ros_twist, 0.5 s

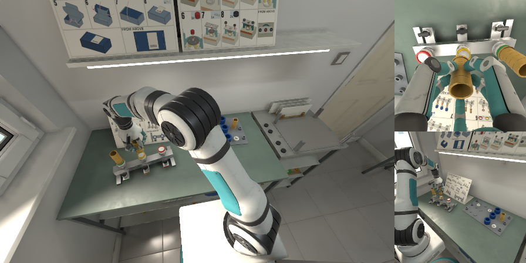R 501 405 210, 0 -1 -100, 74 68 -1, 31, tips 0 -22 147, 22 -7 146, 14 20 147, -15 20 147, -22 -7 146. Base. Camera 19 176 816, 65 -12 -75, -18 -98 0

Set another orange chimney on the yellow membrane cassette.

twist: {linear: {x: -0.005, y: 0.009, z: 0.003}, angular: {x: 0.01, y: 0.00, z: 0.01}}
gripper: {position: 0.016}
thumb: {thumb_x: 0.000, thumb_y: 0.000, thumb_z: 0.000}
index: {index_x: 0.000, index_y: 0.000, index_z: 0.000}
middle: {middle_x: 0.000, middle_y: 0.000, middle_z: 0.000}
ring: {ring_x: 0.000, ring_y: 0.000, ring_z: 0.000}
little: {little_x: 0.000, little_y: 0.000, little_z: 0.000}
cmd_vel: {linear: {x: 0.000, y: 0.000}, angular: {z: 0.000}}
